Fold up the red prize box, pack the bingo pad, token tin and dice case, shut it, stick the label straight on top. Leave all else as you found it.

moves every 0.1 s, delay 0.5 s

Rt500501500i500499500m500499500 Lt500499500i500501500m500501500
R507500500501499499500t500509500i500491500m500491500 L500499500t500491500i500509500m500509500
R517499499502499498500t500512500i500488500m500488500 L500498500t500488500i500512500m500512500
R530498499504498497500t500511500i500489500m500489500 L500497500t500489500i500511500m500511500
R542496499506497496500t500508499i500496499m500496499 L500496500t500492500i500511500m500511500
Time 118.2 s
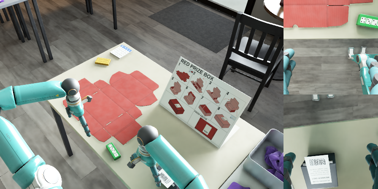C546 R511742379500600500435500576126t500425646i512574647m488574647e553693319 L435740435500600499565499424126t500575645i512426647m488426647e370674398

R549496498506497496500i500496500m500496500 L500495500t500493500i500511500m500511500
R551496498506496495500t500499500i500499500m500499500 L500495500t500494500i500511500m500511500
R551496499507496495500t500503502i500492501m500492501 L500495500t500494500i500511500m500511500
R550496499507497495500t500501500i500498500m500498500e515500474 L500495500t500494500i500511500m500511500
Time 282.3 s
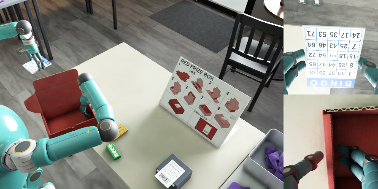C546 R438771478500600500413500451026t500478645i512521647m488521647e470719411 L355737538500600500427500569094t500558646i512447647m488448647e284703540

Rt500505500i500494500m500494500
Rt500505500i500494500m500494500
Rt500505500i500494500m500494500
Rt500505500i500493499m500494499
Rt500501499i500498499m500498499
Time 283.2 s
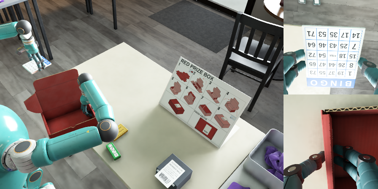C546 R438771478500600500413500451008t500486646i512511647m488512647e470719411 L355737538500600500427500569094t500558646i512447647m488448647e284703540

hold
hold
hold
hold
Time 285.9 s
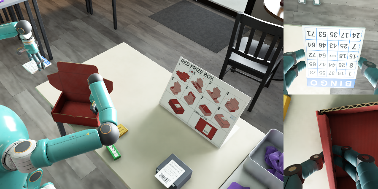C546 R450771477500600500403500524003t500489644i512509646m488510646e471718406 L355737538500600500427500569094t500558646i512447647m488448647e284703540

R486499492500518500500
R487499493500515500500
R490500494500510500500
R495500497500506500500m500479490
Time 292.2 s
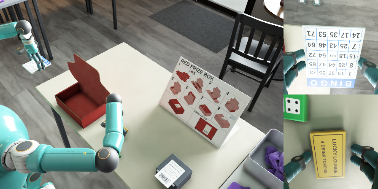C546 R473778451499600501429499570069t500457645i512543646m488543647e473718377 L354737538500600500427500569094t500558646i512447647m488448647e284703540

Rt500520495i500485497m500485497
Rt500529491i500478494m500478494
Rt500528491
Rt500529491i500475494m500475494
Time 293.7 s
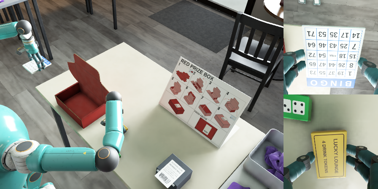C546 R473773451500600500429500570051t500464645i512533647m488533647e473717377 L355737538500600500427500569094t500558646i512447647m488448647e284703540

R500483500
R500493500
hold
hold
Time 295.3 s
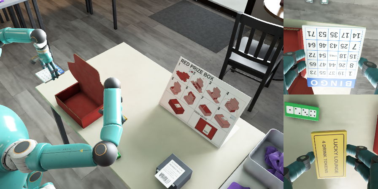C546 R473753451500600500429500570051t500464645i512533647m488533647e472710379 L379740521500600500428500569094t500559646i512448646m488448647e308701544

L542511469
L541515471e542504479
L533526479501501499500e533508483
L523537489e521517492
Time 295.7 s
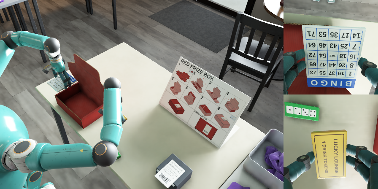C546 R473753451500600500429500570051t500464645i512533647m488533647e472710379 L398744508499600500428500569094t500559646i512448646m488448647e330701542

L512547497e511523500
L505550501e503524505
L501540502
L499526501
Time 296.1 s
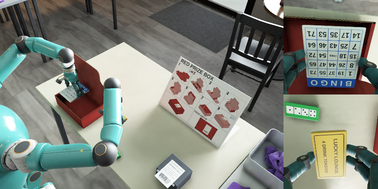C546 R473754451500600500429500570051t500464645i512533647m488533647e472710379 L416750495499600500428500569094t500559646i512448646m488448647e350702534

L499515500
L499510500
L500505500
L500503500
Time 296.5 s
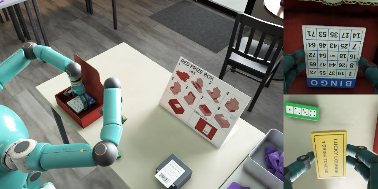C546 R473753451500600500429500570051t500464645i512533647m488533647e472710379 L421770494500600500428499570094t500559646i512448646m488448647e357711532

hold
hold
L500500500500500500500
hold
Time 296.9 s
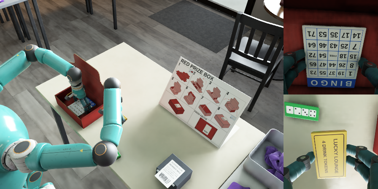C546 R473753451500600500429500570051t500464645i512533647m488533647e472710379 L421775494500600500428500570094t500559646i512448646m488448647e357715533

hold
hold
hold
hold
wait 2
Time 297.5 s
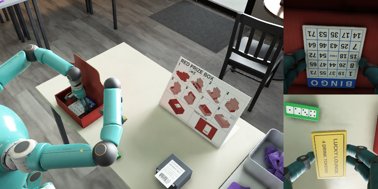C546 R473754451500600500429500570051t500464645i512533647m488533647e472710379 L421776494501600499428501570094t500559646i512449646m488449647e356716534

Lt500477501i500516500m500518500
L500501500t500493501i500505500m500505500
L500502500500500501500t500501500i500499500m500499500
Lt500502500i500498500m500498500
Lt500503500i500497500m500497500
Lt500503500i500494500m500494500
L500502500t500509499i500486500m500485500
Lt500505500i500484500m500483500
L500502500501500501500t500502500i500489500m500484499
Li500498500m500490498
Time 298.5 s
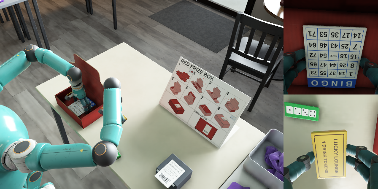C546 R473753451500600500429500570051t500464645i512533647m488533647e472710379 L421776494501600500428501570098t500562645i512447646m488448646e356716533

Lt500498500i500503500
Lm500501500
Li500504500m500506501
L499500500i500504501
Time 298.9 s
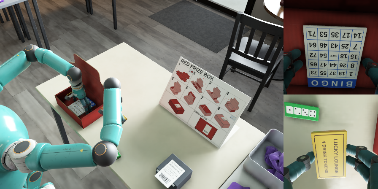C546 R473753451500600500429500570051t500464645i512533647m488533647e472710379 L421776494501600499428501570117t500569645i512435646m488436647e356716534

L499495500m500505501
L500481501i500504502
L501465500i500501500
L499454498i500499500
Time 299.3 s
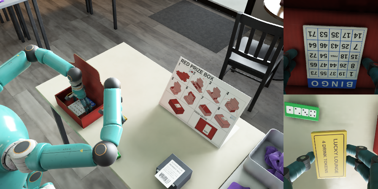C546 R473754451500600500429500570051t500464645i512533647m488533647e472710379 L421776494500600500428500570121t500568645i512431646m488427645e357716533

L495450496e495472495
L488452493
L479459494
L468472505
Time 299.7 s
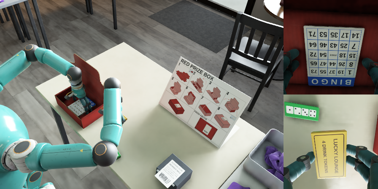C546 R473754451500600500429500570051t500464645i512533647m488533647e472710379 L420773494500600500428500570116t500567645i512435647m488433646e357714533

L459484519
L455492527
L456495529e452499520
L457496530e450500517
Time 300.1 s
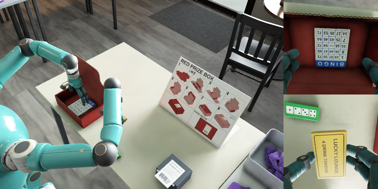C546 R473754451500600500429500570051t500464645i512533647m488533647e472710379 L418752492500600500429500570116t500567645i512434647m488434647e355703531

L457496530e449502514
L457497531e447504511
L457498531e447505507
L458498531e447505503
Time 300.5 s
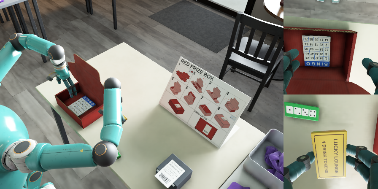C546 R473753451500600500429500570051t500464645i512533647m488533647e472710379 L404744497500600501429500570116t500567645i512434647m488434647e340700538

L458498531499501501500e448503498
L458499532e448505495
L458499532
L458499532
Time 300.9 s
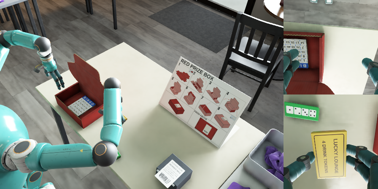C546 R473753451500600500429500570051t500464645i512533647m488533647e472710378 L385742509501600501429500570116t500567645i512434647m488434647e318701544

L460499530
L467500525
L477500518
L489500509
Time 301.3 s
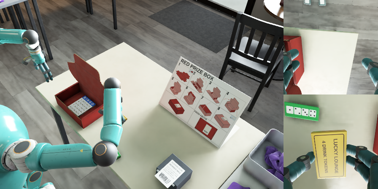C546 R473753451500600500429500570051t500464645i512533647m488533647e472710378 L365741525500600500429500571116t500567645i512434647m488434647e294703543

hold
L500500500
hold
R497499501
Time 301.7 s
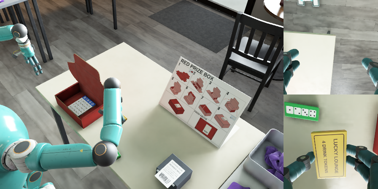C546 R473753451500600500429500570051t500464645i512533647m488533647e472710378 L348741537500600500429501571116t500567645i512434647m488434647e276705537

R488497503
R477495507
R464494512
R455494516
R451494520
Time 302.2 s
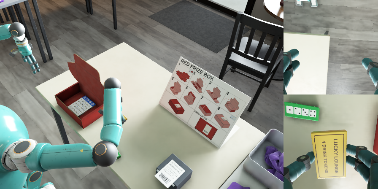C546 R473754451500600500429500570051t500464645i512533647m488533647e472710379 L345741539500600500429500571116t500567645i512434647m488434647e273705536

R452495524e497492535
R455497529e495492539
R459499534e493496544
R462501538e490498547
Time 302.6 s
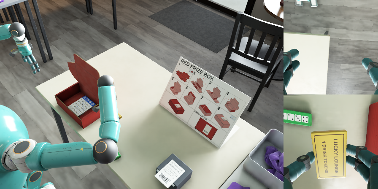C546 R464752454500600500429500570051t500464645i512533647m488533647e472709382 L345741539500600500429500571116t500567645i512434647m488434647e273705536

R465502540501499500500e486497547
R467504541
R469507541
R475515538
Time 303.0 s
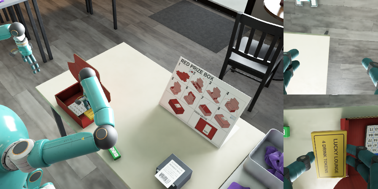C546 R443750464500600500429500570051t500465645i512533647m488533647e471706397 L345741539500600500429500571116t500567645i512434647m488434647e273705536

R483526531
R494539518
R500545508e502520505
R502537502
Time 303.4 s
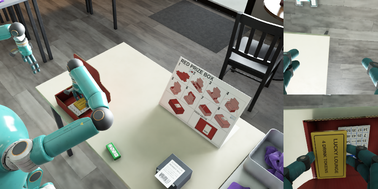C546 R428751481500600500428500570051t500465645i512533647m488533647e464705418 L345741539500600500429500571116t500567645i512434647m488434647e273705536

R501524500
R500516500
R500510500
hold
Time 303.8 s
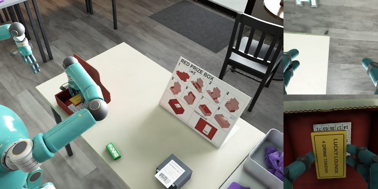C546 R420762493500600500428500570051t500465645i512533647m488533647e459711431 L345741539500600500429500571116t500567645i512434647m488434647e273705536

hold
R500500500500500500500
hold
hold
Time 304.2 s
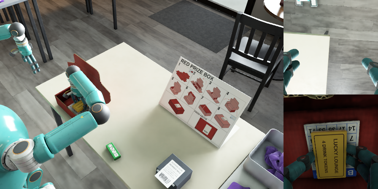C546 R420774494500600500428500570051t500464645i512533647m488533647e460717431 L345741539500600500429500571116t500567645i512434647m488434647e273705536

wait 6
Rt500519496i500484497m500484497
R500502500t500505500i500496500m500496500
R500503499499500500500t500499500i500501500m500501500
Rt500498500i500503500m500502500
Rt500497500i500504500m500503500
R500503500t500496500i500507500m500506500
Rt500490500i500512500m500513500
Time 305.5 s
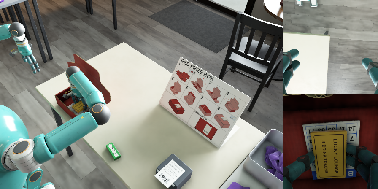C546 R420774494500600501428499570051t500464645i512533646m488533646e460717431 L345741539500600500429500571116t500567645i512434647m488434647e273705536

Rt500489500i500513500m500514500
Rt500494500i500512500m500513500
R500503500t500500499i500509500m500510500
Rt500502500i500507500
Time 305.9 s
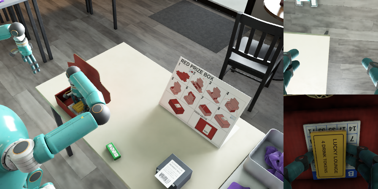C546 R420774494500600500428500570057t500461646i512535646m488535647e460717431 L345741539500600500429500571116t500567645i512434647m488434647e273705536

R500502500t500502500i500504500
R500495500m500502500
R500479500i500501501m500501500
R499461499i500497500m500497500
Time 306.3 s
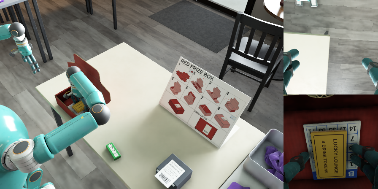C546 R420774494499600500428499570078t500451646i512546646m488547646e460717431 L345741539500600500429500571116t500567645i512434647m488434647e273705536

R496451496i500495500m500495500
R494452492500502500500i500495500m500495500
R496464487500510500500e498476492
R504478481500518500500
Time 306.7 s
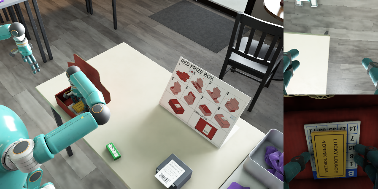C546 R420773494499600500428500570080t500454645i512551646m488551646e460717431 L345741539500600500429500571116t500567645i512434647m488434647e273705536

R518489473500524500500i500499500
R531495465500527500500
R537498461500526500500
R537500460500525500500e517499450
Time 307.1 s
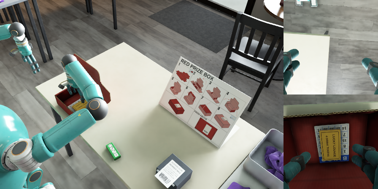C546 R419755492500600500429500571076t500454645i512547646m488547646e458708430 L345741539500600500429500571116t500567645i512434647m488434647e273705536

R536500461499526500500e512497451
R534500462499528501500
R532502462500530501500
R530504461500530500500
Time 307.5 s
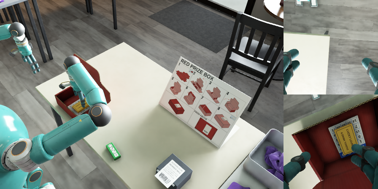C546 R428749479500600501460499592075t500454645i512546646m488546646e463703418 L345741539500600500429500571116t500567645i512434647m488434647e273705536

R530506459500531500500
R530506458500531500500
R530508456499531500500
R529509455499530500500
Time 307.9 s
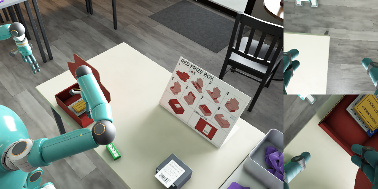C546 R441749464500600500494500600075t500454645i512546646m488546646e470703397 L345741539500600500429500571116t500567645i512434647m488434647e273705536

R528510455500529500500
R526510458500527500500
R521508466500521500500
R515505477500514500500
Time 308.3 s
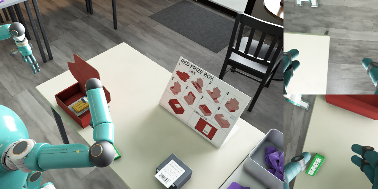C546 R456751445500600501545499589075t500454645i512546646m488546646e470705375 L345741539500600500429500571116t500567645i512434647m488434647e273705536

R507503489499507500500
hold
hold
R500522502i500498500m500498500
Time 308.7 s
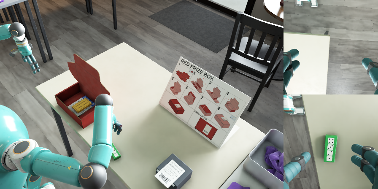C546 R467755428500600500575500567075t500454645i512546646m488546646e465706354 L345741539500600500429500571116t500567645i512434647m488434647e273705536

R500543502t500504500i500495500m500495500
R500545501i500495500m500495500
R500533501501501499500t500505500m500496500
R500524501t500507500i500495500m500495500
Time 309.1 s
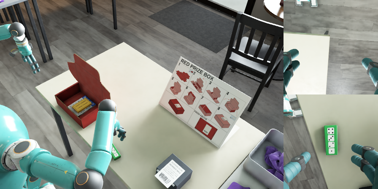C546 R471756422500600500583500556075t500454645i512546646m488546646e462707349 L345741539500600500429500571116t500567645i512434647m488434647e273705536

R500517500500500500500t500502500i500499500m500499500
R500509500
Rt500498500
hold
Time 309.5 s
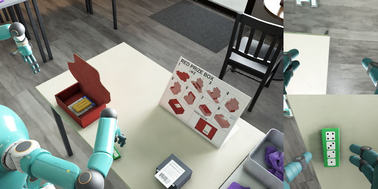C546 R471772422500600499583501556068t500457646i512541646m488542646e463709349 L345741539500600500429500571116t500567645i512434647m488434647e273705536

hold
Rt500508500i500492500m500492500
Rt500512500i500488500m500488500
Rt500512500i500488500m500488500
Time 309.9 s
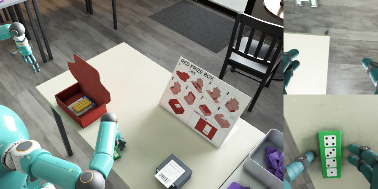C546 R471777423500600500583500556063t500460645i512540646m488540646e464710349 L345741539500600500429500571116t500567645i512434647m488434647e273705536

Rt500512500i500488500m500488500
Rt500512500i500488500m500488500
Rt500512500i500488500m500488500
Rt500501500i500499500m500499500
Rt500508497i500496498m500496498
Rt500515494i500491496m500491496
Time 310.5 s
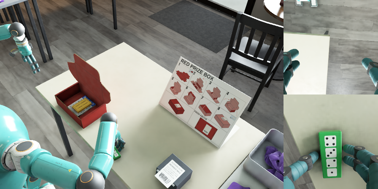C546 R471777423500600500583500556042t500470646i512529647m488529647e464710349 L345741539500600500429500571116t500567645i512434647m488434647e273705536

Rt500519492i500487495m500487495
Rt500517494
Rt500518494i500485496m500486496
R500499500
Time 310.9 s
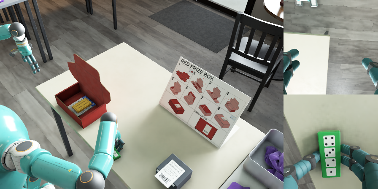C546 R471777423500600500583500556032t500474647i512523648m488523648e464710349 L345741539500600500429500571116t500567645i512434647m488434647e273705536

R500495500
R500490500
R500484500
R500478500
R500472500
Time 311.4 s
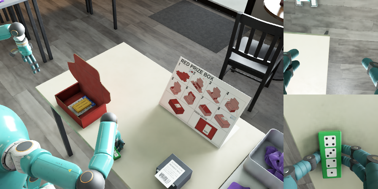C546 R471777423500600500583500556030t500476645i512524646m488524646e464710349 L345741539500600500429500571116t500567645i512434647m488434647e273705536

R500468499
R500466499e498492501
R499468500
R499474500
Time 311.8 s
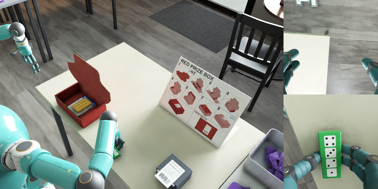C546 R471774423500600500583500556030t500476645i512524647m488524646e463709349 L345741539500600500429500571116t500567645i512434647m488434647e273705536

R500484500
R500492500
hold
hold
